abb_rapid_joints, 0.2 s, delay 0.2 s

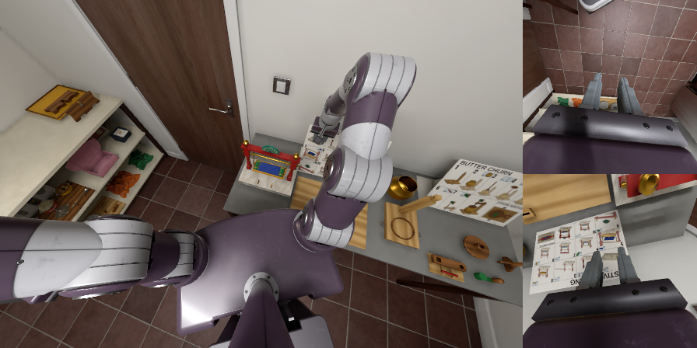R joints 26 21 27 98 -1 25 7, 442 -375 350, 14 -7 -99, 53 85 1, 28. L joints 86 2 20 125 0 33 -30, 88 461 414, -1 1 -100, -82 57 1, 30. Torso joints 965. Base. Camera 13 -20 981, 44 -9 -89, -21 -98 0
T_ROB_R: MoveAbsJ [25.6,21.1,26.5,97.6,-1.1,25.3,7.4], vmax, fine, tool0;
T_ROB_R: g_MoveTo 28.3;
T_ROB_L: MoveAbsJ [85.7,2.0,19.6,124.6,-0.1,33.4,-30.4], vmax, fine, tool0;
T_ROB_L: g_MoveTo 29.7;
Set_torso [964.8];
Set_base [0.0,0.0,0.0];

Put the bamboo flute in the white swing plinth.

T_ROB_R: MoveAbsJ [25.6,21.3,26.5,97.5,-1.1,25.3,7.5], vmax, fine, tool0;
T_ROB_L: MoveAbsJ [85.6,2.0,19.5,124.7,-0.1,33.4,-30.2], vmax, fine, tool0;
Set_base [-70.8,59.2,0.0];
